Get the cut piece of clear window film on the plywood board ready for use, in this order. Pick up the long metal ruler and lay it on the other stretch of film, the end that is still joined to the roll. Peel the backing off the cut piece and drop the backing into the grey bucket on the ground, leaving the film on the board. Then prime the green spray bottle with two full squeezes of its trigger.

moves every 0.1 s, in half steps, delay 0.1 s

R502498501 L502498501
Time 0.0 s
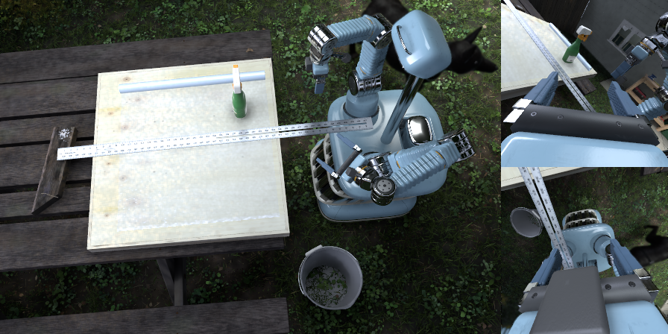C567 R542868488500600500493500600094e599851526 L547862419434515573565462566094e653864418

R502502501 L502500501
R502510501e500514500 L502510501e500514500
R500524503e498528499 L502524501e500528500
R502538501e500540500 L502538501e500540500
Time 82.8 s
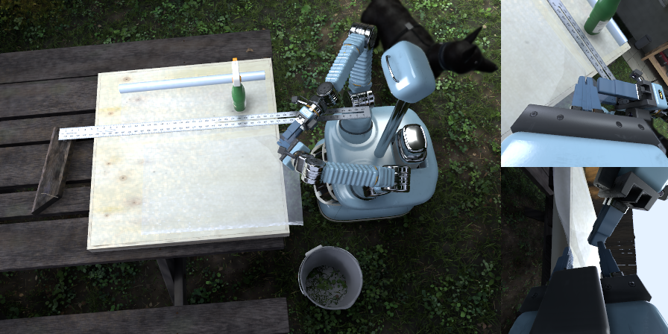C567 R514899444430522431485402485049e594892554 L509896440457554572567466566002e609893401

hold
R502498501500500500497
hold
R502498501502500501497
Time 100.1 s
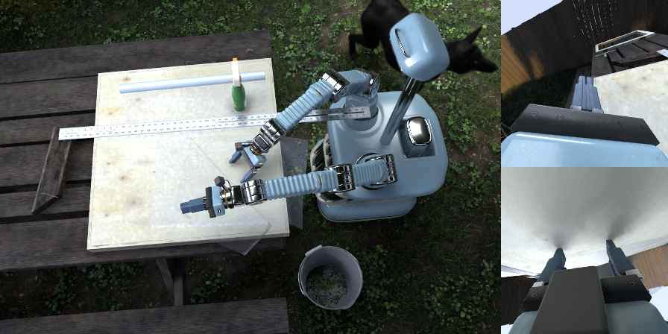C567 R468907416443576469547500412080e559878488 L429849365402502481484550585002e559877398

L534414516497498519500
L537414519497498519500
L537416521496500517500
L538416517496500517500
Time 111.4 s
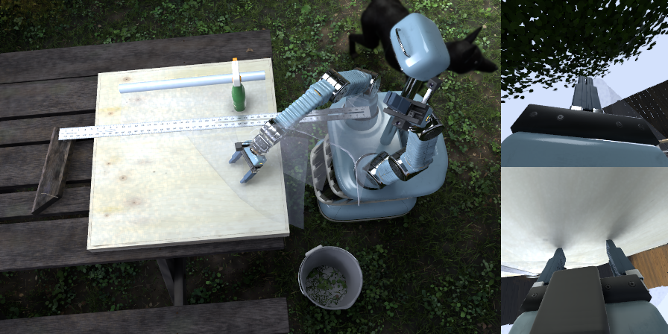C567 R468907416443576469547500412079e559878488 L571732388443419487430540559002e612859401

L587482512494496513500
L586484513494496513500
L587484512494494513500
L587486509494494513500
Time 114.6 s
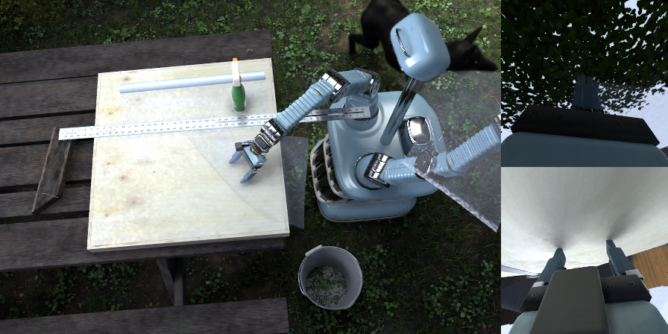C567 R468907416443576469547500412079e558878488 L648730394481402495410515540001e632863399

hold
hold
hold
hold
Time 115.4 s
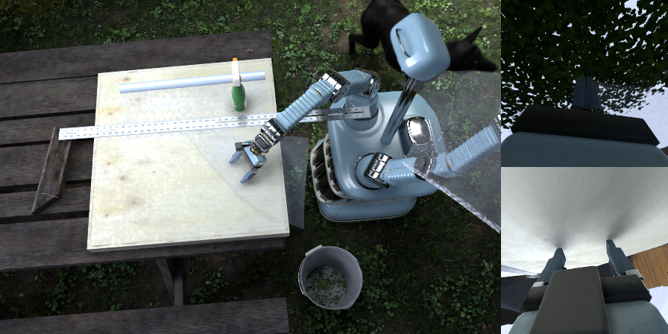C567 R468907416443576469547500412079e558878488 L647731393481402495410516540001e631863398

L476510485502498491500
L467514480505496488500
L457516473505496485500
L445522469504496480500
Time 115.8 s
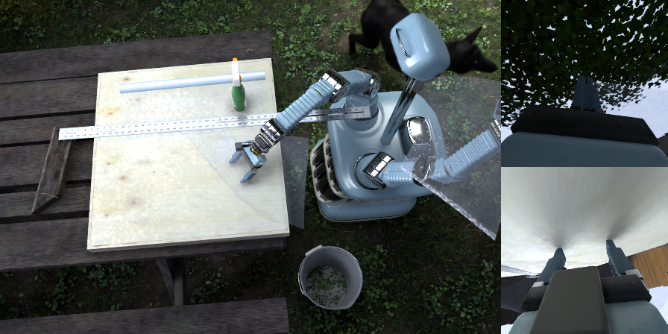C567 R468907416443576469547500412080e558878488 L640734388473404492411522539001e630865392

L436526461505496475500
L427532453507496474500e490518462
L417536449508494470500e490518462
L408542442507492467500e493520465
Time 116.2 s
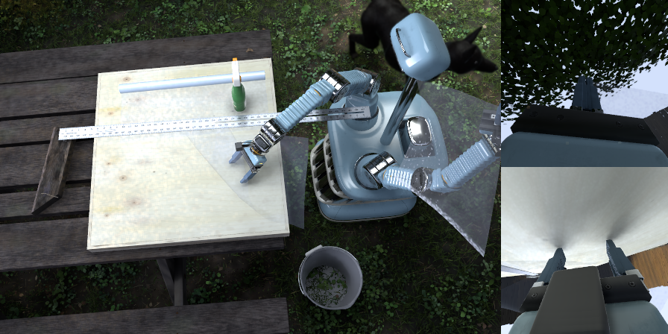C567 R468907416442576469547500412079e558878488 L627739380460409488414533538001e628868387

L403546438510492464500e495518469
L402554436511492462500
L406560440510494461500
L412568440510494461500
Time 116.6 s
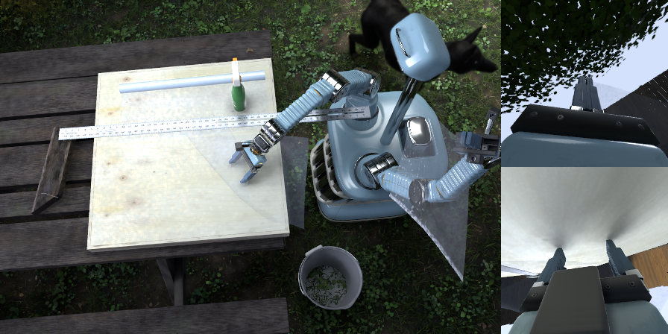C567 R468907416443576469547500412079e559878488 L605751366437425478424553536001e627873378

L415576443511494462500
L421584448513494461500
L427590450513494461500e501528469
L433596455514494462500e501530469
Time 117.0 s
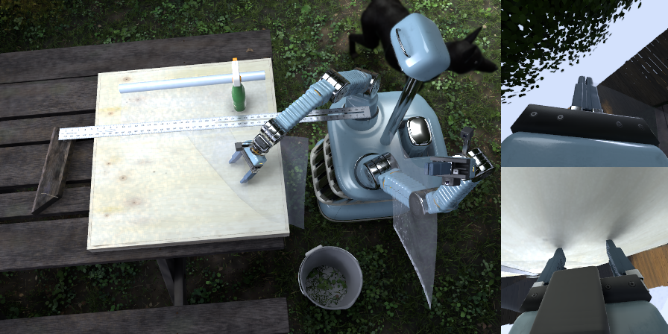C567 R468907416443576469547500412079e558878488 L588768354421446470438568539001e627879371

L437600459514496462500e506534468
L443604462514496462500e509534471
L448606463514496462500e511534472
L451610465514496465500e512536474
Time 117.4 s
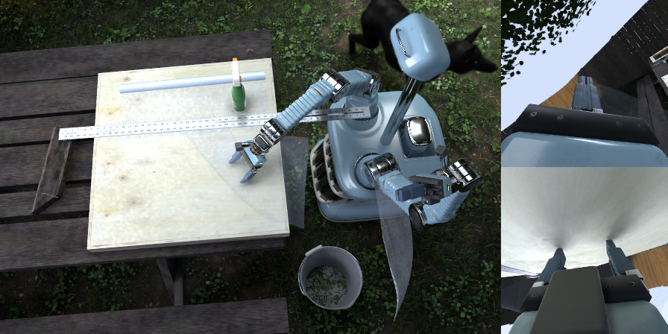C567 R468907416443576469547500412079e559878488 L575790345412471463456578544001e629886365

L458608472513496466500e512536476
L464612477513496466500e512540476
L470612482513498469500e515540476
L478612489513498469500e517542477
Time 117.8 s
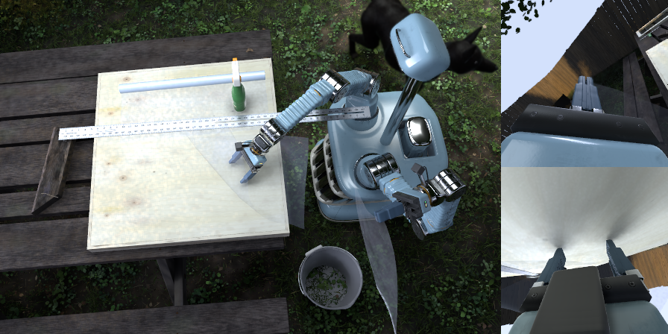C567 R468907416443576469547500412079e558878488 L567813340409495459472581551001e632895359

L484610494512498471500e518542479
L489608498512498474500e520544480
L493606499511498475500e520548483
L496606502511500475500e520546486
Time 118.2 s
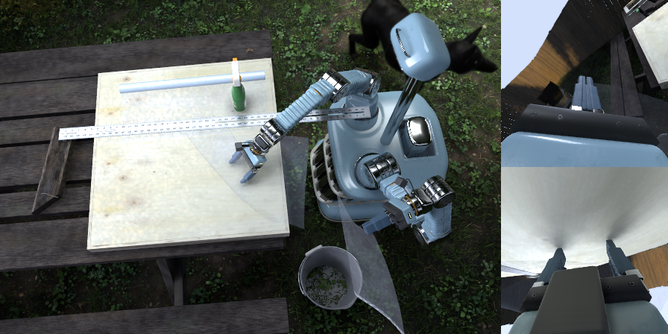C567 R468907416443576469547500412079e559878488 L564836338411514457486581557001e636904355

L496604502511500478500e517546486
L497594500510500479500e518542489
L499584502509500481500e515536492
L499572504507498482500e511530494
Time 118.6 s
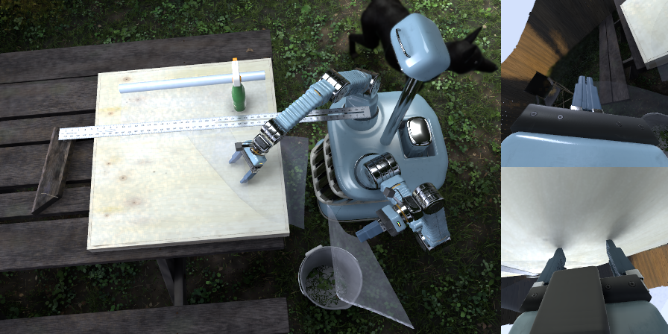C567 R468907416443576469547500412079e558878488 L563854338414528458496579562001e638911353

L499560504507498485500e505524494
L499548502508500488500
L500538500505500491500
L502524501502500494500
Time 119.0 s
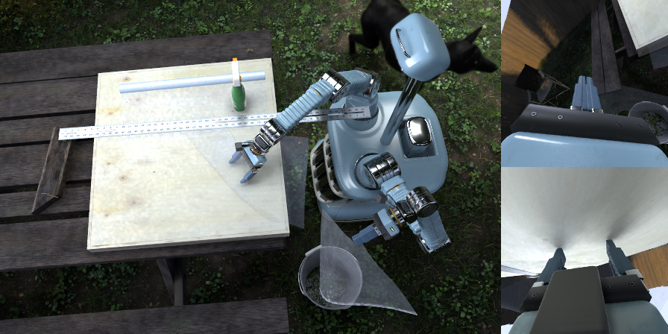C567 R468907416443576469547500412079e558878488 L563867338417538459502575566001e640916352

L500512503501500496500
L500504503
hold
hold
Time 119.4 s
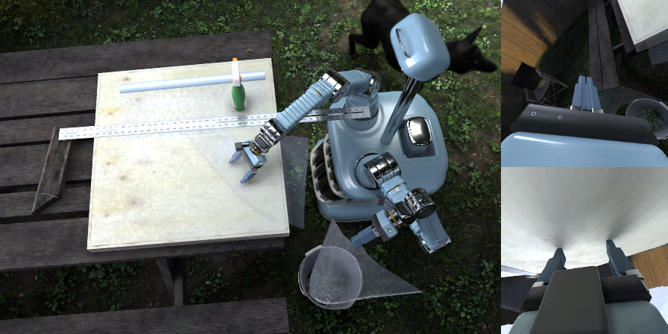C567 R468907416443576469547500412079e559878488 L563870339418541459504575566001e641918352

hold
hold
hold
L502496501
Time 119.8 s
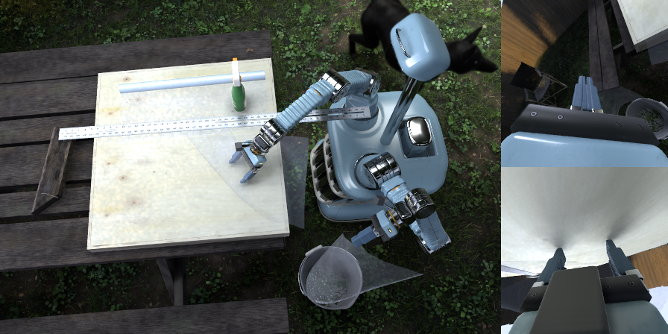C567 R468907416443576469547500412079e558878488 L563870339418541459504575566001e641918352

hold
hold
L502496501
hold
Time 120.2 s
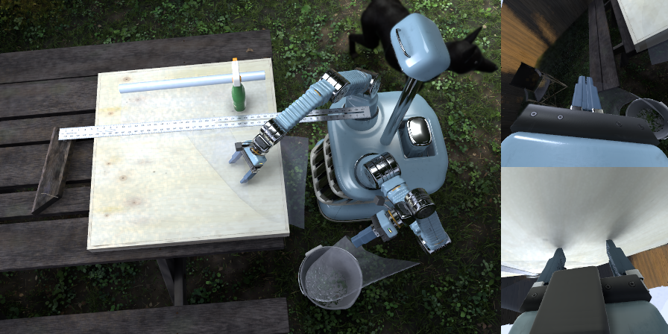C567 R468907416443576469547500412079e558878488 L563870338418541459504575566001e641918352

hold
hold
hold
hold
